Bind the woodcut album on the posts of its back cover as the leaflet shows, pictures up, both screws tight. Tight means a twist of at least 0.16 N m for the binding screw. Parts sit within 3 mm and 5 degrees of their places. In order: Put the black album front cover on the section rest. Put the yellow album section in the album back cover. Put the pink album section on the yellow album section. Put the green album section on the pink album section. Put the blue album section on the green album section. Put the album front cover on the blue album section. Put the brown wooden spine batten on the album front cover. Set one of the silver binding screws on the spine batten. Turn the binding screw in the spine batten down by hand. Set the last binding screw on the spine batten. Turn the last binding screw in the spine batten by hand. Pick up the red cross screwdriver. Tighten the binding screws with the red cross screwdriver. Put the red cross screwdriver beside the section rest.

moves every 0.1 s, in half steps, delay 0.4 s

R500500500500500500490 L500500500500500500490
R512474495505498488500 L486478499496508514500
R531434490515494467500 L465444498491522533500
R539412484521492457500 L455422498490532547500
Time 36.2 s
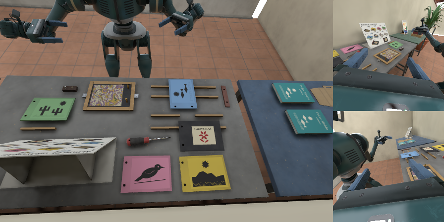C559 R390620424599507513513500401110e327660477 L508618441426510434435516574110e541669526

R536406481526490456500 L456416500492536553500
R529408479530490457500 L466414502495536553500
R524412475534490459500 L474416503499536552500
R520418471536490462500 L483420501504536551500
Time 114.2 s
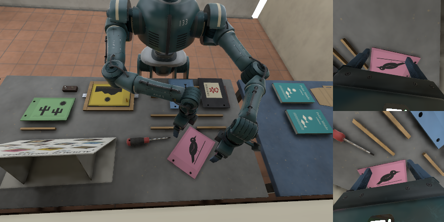C559 R529664328502600499558499582100e460617359 L564664303497600502443500418100e600617368

R503564497 L500562497
R502568496 L500566497
R503558497 L500558500
R503542497 L498542501
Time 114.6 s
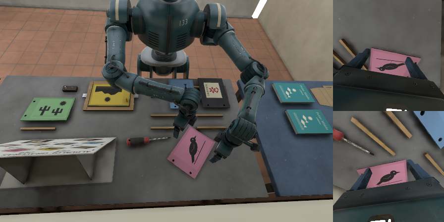C559 R529667327503600499557499582100e460618359 L564666303498600501442500418100e600618368

R507524496 L493524504
R511510494 L488510507
R512502493 L488502507
R511502491 L492502506500502500500
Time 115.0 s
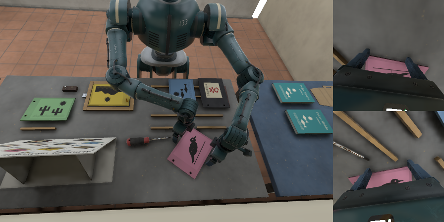C559 R530680327503600499557499582100e461624360 L564679302498600501442500418100e599624369

R511502491 L489502506
hold
hold
R509498492 L487500506
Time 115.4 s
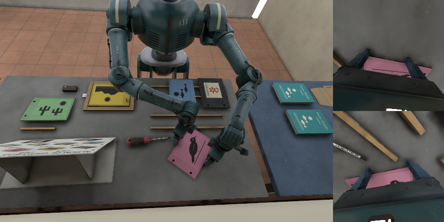C559 R531682326502600500557499582100e463626361 L563681303499600500443499418100e599626369

R509494492e503492497 L487496506
R508482494e499484496 L487482506
R508464494 L485466507
R506446495 L485448507
R506434495 L486438509
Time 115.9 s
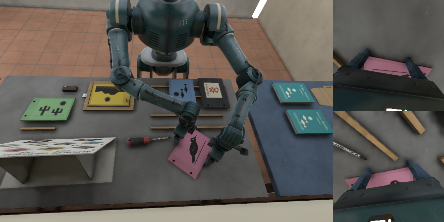C559 R531682326501600500557499582100e465625361 L563681303500600500443499418100e599626369

R503432495496498498500 L485436513504498505500
R496438495496492498500 L481444518504494505500
R482456497497484497500 L473460527503486503500e508482501
R470472499497476497500 L464476538504478502500
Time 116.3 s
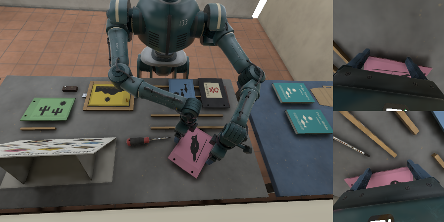C559 R531674326501600500557499582100e464622360 L563673303500600499443499418100e600623369

R463482499497472497500 L459486544503472503500
R462488501499468496500 L458492547504470505500
R463490502499468496500 L457494548502468506500
R463492502499466496500e453494500 L455494550501468504500
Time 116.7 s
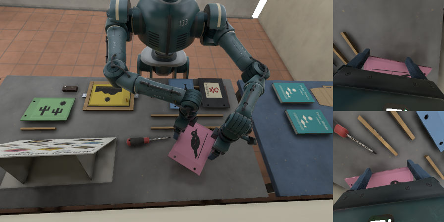C559 R527664326500600500550500587100e461616359 L561663306500600499450500413100e602618369

R464492504499466496500e456490500 L455494550501468504500
R467490504499466496500 L454494548501468504500
R468492503500466497500 L453494547501468504500
R468492503500466497500 L450492546501468504500
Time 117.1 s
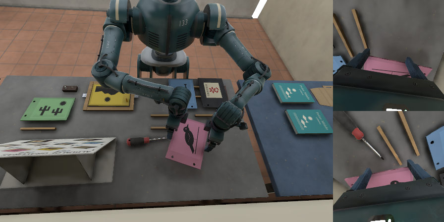C559 R517662327500600500528500596100e451616358 L555661316500600500472500404100e604619371

R470492504500466497500 L448492548498468504500e497490497
R471490506502466496500 L448492548498468504500e499478496
R474490506502466496500 L447492546498466504500e492490494
R475492508500466497500 L446492544500466503500
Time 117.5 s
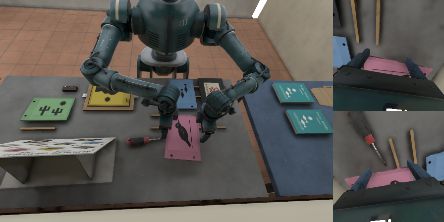C559 R508661327500600499504501600100e442615359 L548660326501600500496500400100e605621372

R477492506502464499500 L445492543498466504500e480496488
R478492508503464497500 L445492543498466504500e483484488
R479492509503466497500 L443492541498466504500e479484487
R480494511502466496500 L443492541498466504500e476492486
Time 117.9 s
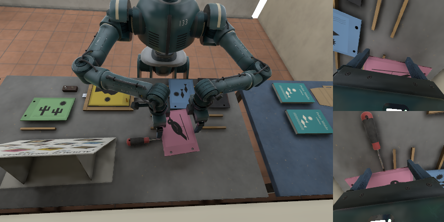C559 R500659327501600499479501598100e434614360 L539659336501600500520500402100e605619371

R480494511503464497500 L442492540497466505500
R482492512503464497500 L441490538497466505500
R483492514503464497500 L440490537498466504500e456490482
R486494514505464496500 L438492535497466503500e459472482
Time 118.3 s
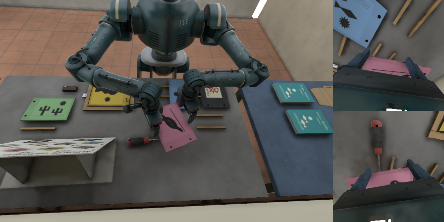C559 R493658328500600499456501590100e428614362 L529658346501600500544500410100e600617368

R486494514505464496500 L437492534495466504500e455476483
R486494517503464497500 L437492534495466504500e450486484
R487494519504466499500 L436492532497466503500
R488492520504466499500 L436492529497466503500
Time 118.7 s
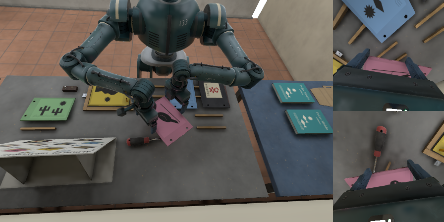C559 R487657329500600499435501576101e423613364 L518657356501600501564500424100e593616365

R488492520503466497500 L435492528495466504500
R489494522505466496500 L435492525495466504500
R489494525506466498500 L437492524495468504500
R492496525504470499500 L441492520497470503500
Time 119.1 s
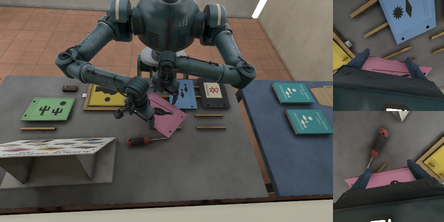C559 R483656330500600500418500558101e418613366 L506656365501600500581499442100e582613362

R494496521504476499500 L455494511496478501500
R498498517504484499500 L468496503494486502500
L483498496
R505500512 L494496492497498503500
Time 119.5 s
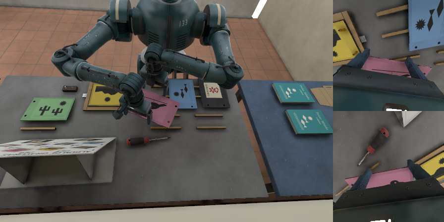C559 R479655333500600500407500536101e414613368 L494655372500600500593500464100e569612360

hold
L497498490
hold
B499498501
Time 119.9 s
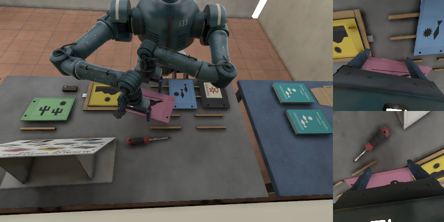C559 R478654334500600500404500527101e413613369 L489655375500600499596499472100e562612360

B497494503
B495490505
B493487507
B491483509
B489479511
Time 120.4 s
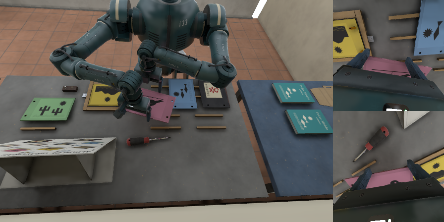C559 R478654334500600500404500527101e413613369 L489655375500600500596500473100e562612360

B487476512
B485473514
B484470515
B483467517
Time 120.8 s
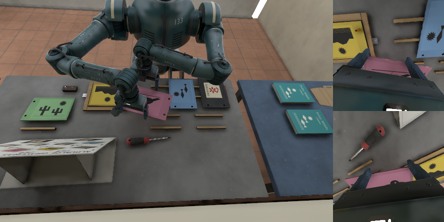C559 R474654337500600500403500525101e409613369 L484655378500600500597500475100e558612364

B482466518
B481464519
B481463519
B480461520
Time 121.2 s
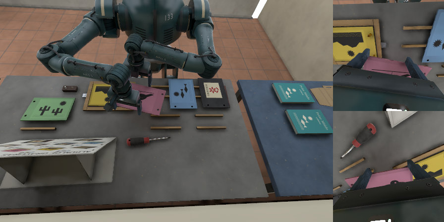C559 R466654342500600500402500520101e400613371 L475655383500600500598500479100e550612372

B480461520
B480461520
B480461520
B480462520
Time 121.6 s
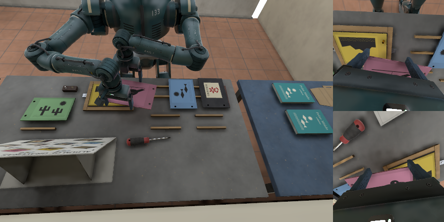C559 R457654347500600500401500515101e389613373 L462655389500600500599500485100e538612382

B481463519
B482465518
B482467518
B483469517
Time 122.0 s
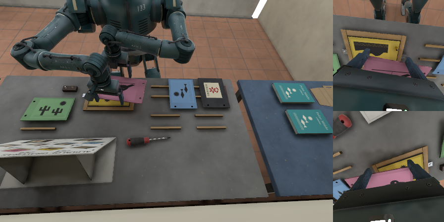C559 R446654352500600500400500509101e377613374 L449655395500600500600500491100e525612392

B485471515
B487474513
B488478511
B490481510
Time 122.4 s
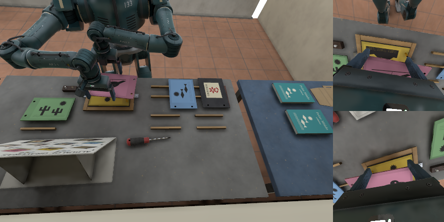C559 R436654357500600500400500503101e366613374 L437655399500600500600500496100e513612401

B492485508
B494489506
B496493504
B498496502
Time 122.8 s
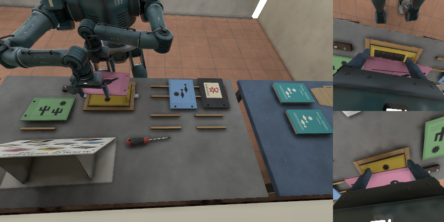C559 R428654359500600500400500499101e357613374 L428655401500600500600500500100e503612407

hold
hold
hold
hold
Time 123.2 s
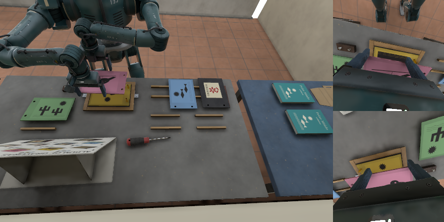C559 R426654360500600500400500498101e354613374 L424655402500600500600500502100e499612409

R502498506506498498500 L499496486
R503496503 L498492481496500498500
R503494500 L498492481496498498500
R503494500503498497500 L498492481
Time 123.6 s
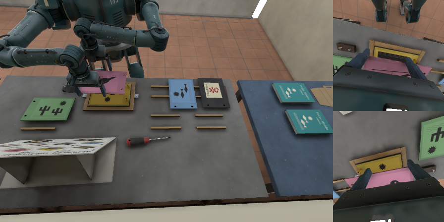C559 R426654360500600500400500498101e353613374 L424655402500600500600500502100e498612409

hold
hold
hold
R505508509 L502508490
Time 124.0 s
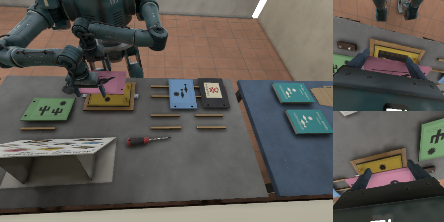C559 R425653359501600501400501497101e353613374 L424654401501600500600499503100e497611409

R508520509 L505520491
R512538508 L511536491
R515552509 L512548490
R513554510 L514552491
R510548510 L511548491
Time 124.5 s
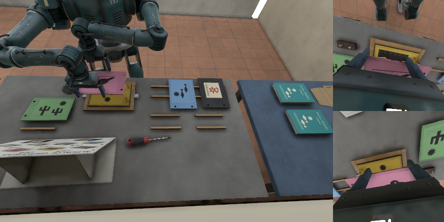C559 R426654358501600501400501496101e353613374 L424654400502600500600498503100e497611409

R508538509 L506538492
R505528509 L504526492
R503520510 L502516490
R502514509 L501510492
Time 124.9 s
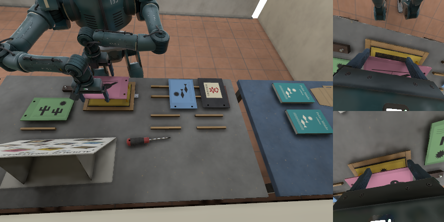C559 R428663358501600501400501497101e355618374 L426664400501600500600499503100e500616410

R502508509 L501506492
R502506509 L501506492
R502504509 L502504490
hold
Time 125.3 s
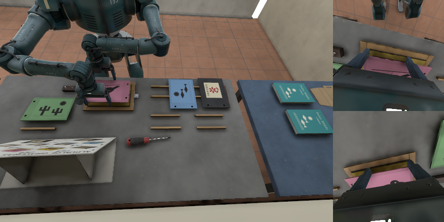C559 R429670358501600501400501497101e355621374 L427670400501600500600499503100e501620411

hold
R502502509 L502502490
R502504509
L502504490
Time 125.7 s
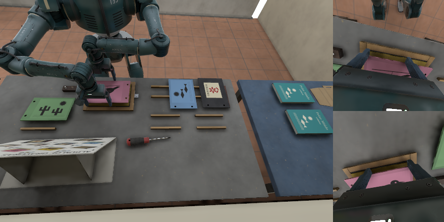C559 R429671358502600501400502497100e355621375 L427671400501600500600499503100e501620411

R500504510 L502504490
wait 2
L502500490496500501500
hold
R502502509 L502502490
